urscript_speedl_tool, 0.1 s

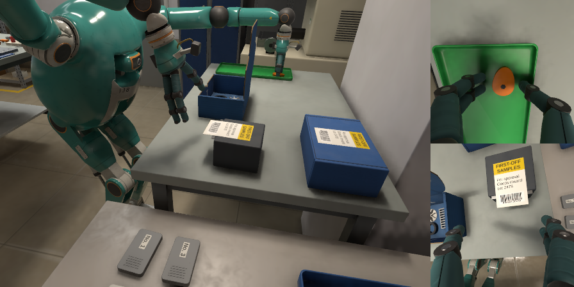R -52 263 612, 40 92 4, -28 16 -95, 126, tips 0 -75 146, 12 74 147, -12 74 147. L 311 374 1231, 2 100 0, -26 1 -97, 57, tips 0 37 146, 12 -36 147, -12 -37 147. Base. Camera 1246, 2 54 84, 100 -3 0

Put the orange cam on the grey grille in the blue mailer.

speedl(in_tool([0.000, 0.000, 0.000, 0.00, 0.00, 0.00]), a=5) # right
rq_move(0) # right
set_thumb([0.000, 0.000, 0.000]) # right
set_index([0.000, 0.000, 0.000]) # right
set_middle([0.000, 0.000, 0.000]) # right
speedl(in_tool([0.000, 0.000, 0.000, 0.00, 0.00, 0.00]), a=5) # left
rq_move(163) # left
set_thumb([0.000, -0.082, 0.000]) # left
set_index([0.000, 0.078, -0.001]) # left
set_middle([0.000, 0.075, 0.001]) # left
set_base([0.000, 0.000, 0.00])
